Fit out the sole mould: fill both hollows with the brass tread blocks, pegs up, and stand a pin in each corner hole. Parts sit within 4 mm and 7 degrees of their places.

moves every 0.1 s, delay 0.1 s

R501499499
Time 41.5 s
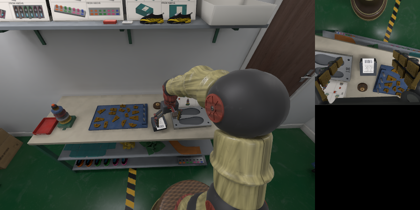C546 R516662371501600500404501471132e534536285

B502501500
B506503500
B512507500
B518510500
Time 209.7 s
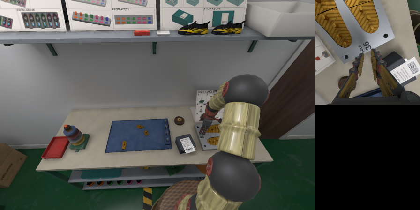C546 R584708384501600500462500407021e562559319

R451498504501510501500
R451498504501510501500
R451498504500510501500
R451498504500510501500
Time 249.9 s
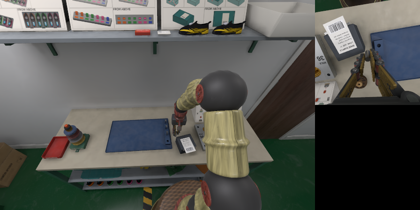C546 R536698375499600500400499506014e538549307

R557498497
R556498497
R556499498
R557498498
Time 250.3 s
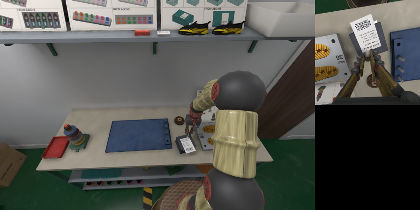C546 R559698374499600500400499506014e547549306

R557498497
R556498497500501499500
R556499498
R556499498
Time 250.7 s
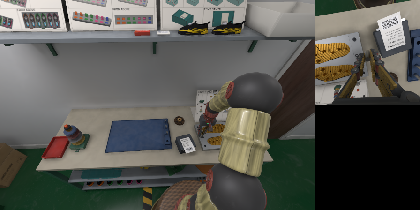C546 R582698373499600500400499507014e557551307

R556499498
R556498498
R556498497
R556498497
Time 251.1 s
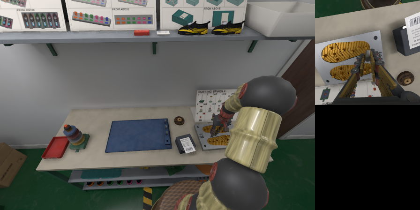C546 R605698372499600500400499507014e568554308

R556498497
R556498498
R556498498
R556499498
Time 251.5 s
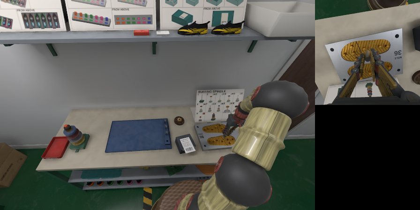C546 R628698371499600500400499507014e579558309

R556499497
R556504498501501499500
R554512497
R548522497
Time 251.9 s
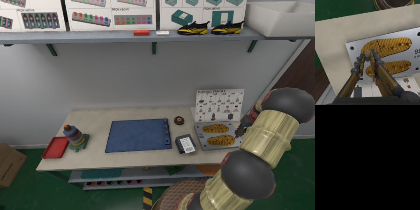C546 R651700371499600500400499508014e591565311

R538529498
R523525499
R510516499
R502505499
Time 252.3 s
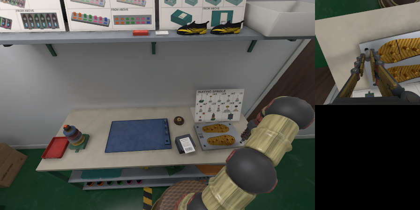C546 R664711370499600500400499508014e601577313

R499500499500500499500
hold
hold
R499502498
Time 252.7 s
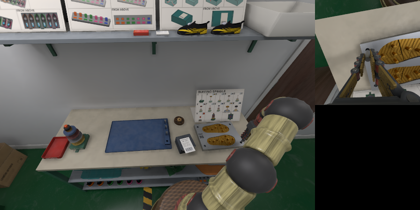C546 R665712370500600500400500508014e603578314

R499504498
R499505497
R499504498
R499505498
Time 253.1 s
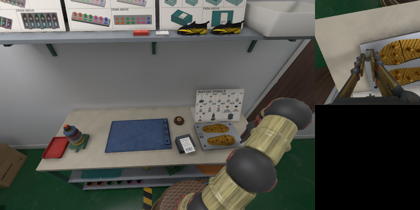C546 R665714370500600500400500508014e603579314

R499505499
R499506499
R499507499
R499508499
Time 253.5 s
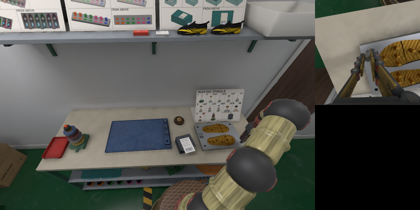C546 R664717370500600500400500508014e604580315

R500507499
R500505499
R499504499
hold
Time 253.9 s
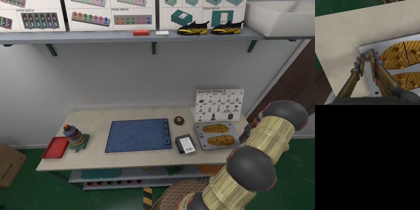C546 R664721370500600500400500508014e605583316

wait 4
R499498498
hold
Re503499503
R499498498
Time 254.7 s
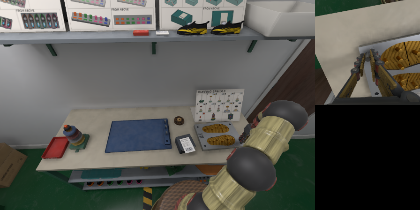C546 R664721370500600500400500508014e605583316

hold
R499498498500500500513
hold
R499499498
hold
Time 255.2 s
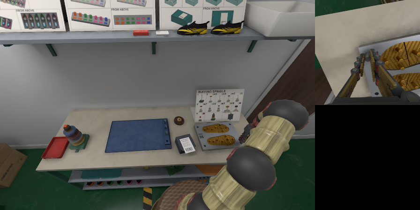C546 R664721369500600500400500508014e605582316

hold
hold
R500496500
R500487500
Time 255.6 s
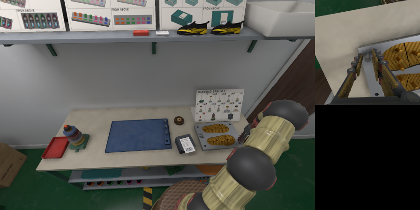C546 R664722369500600500400500508027e605583316

R499475499
R493465499
R484464500
R468475503
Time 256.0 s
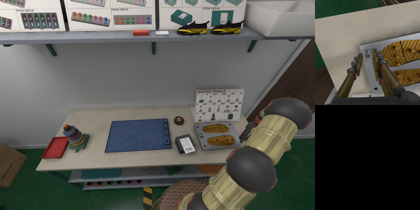C546 R663714369500600500400500508027e602578314

R453489505
R443498506
R441498508
R441498506
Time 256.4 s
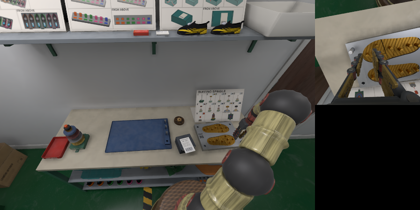C546 R647708372501600500400501508027e592569314

R441498506
R441498506
R441498507
R441498506
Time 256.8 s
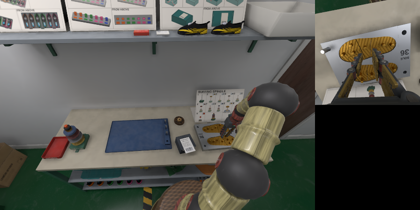C546 R623708375501600500400501508027e580563315

R441498506
R441498507
R441499507
R441499507
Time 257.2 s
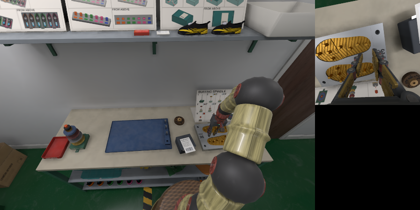C546 R600707379501600500400501508027e568559316

R441498507500499501500
R441498507
R441498507
R441498507
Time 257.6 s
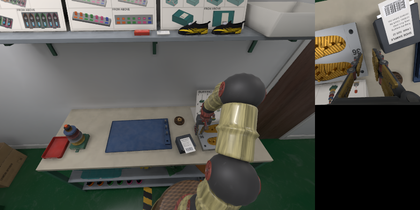C546 R576708382501600500400501507027e557557317

R441498507
R441499507
R441499507
R441499507
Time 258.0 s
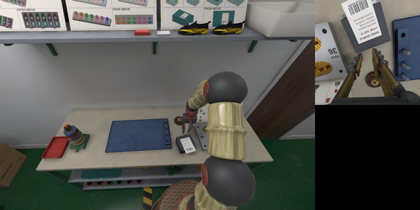C546 R552707385501600500400501507027e545557319

R442499508
R444501508
R450505507
R466511504
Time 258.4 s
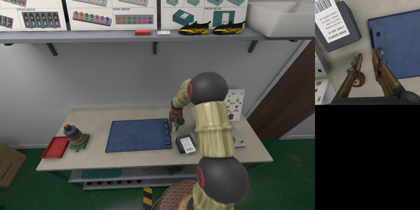C546 R529708389501600500400501507027e534558321

R484514502
R496510500
hold
hold
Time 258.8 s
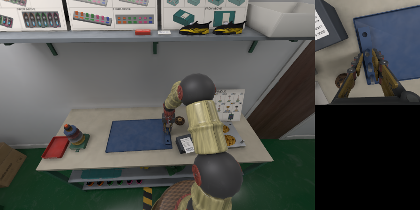C546 R519713390501600500400501507027e530562324

hold
hold
hold
R501499500
R502499500
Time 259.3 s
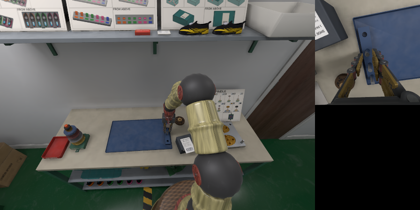C546 R519713390500600500400500507027e530562324

R502499500
hold
hold
R500503499
